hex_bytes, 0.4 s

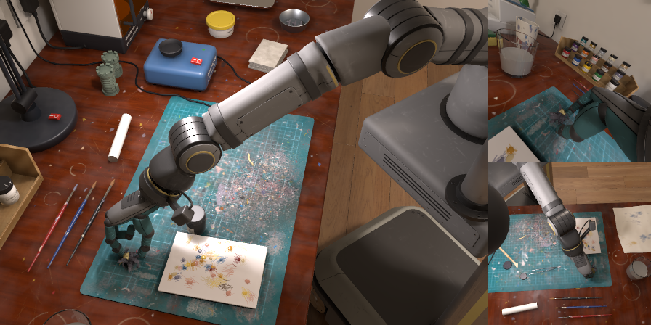R -181 680 387, -2 95 -30, -100 -1 2, 9, tips 13 23 104, 13 54 105, 6 36 59. Camera 699, 0 77 64, 100 0 0

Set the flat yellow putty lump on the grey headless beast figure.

82880F8138DA816562ED8800800800800800800800800800
